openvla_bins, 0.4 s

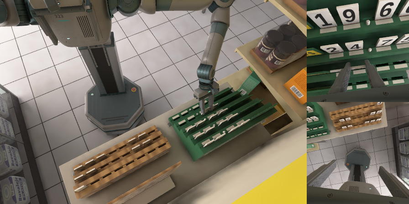R -260 -215 659, -1 43 90, -99 12 -7, 128. L 302 44 1108, 20 73 65, -88 43 -22, 43. Base. Camera 1150, 1 -43 -90

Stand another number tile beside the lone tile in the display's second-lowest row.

128 128 128 128 128 128 255 128 132 138 128 128 128 65 128 128 128
